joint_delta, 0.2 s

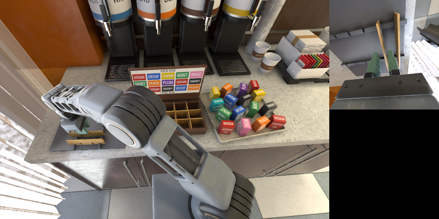R joints -57 45 72 1 63 -32, 367 473 78, -1 1 -100, -100 3 1, 20. Torso joints 496. Base. Head -4 53. Camera 14 161 645, 60 -4 -80, -7 -100 0

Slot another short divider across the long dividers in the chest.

R497512491496498505500 B500500500
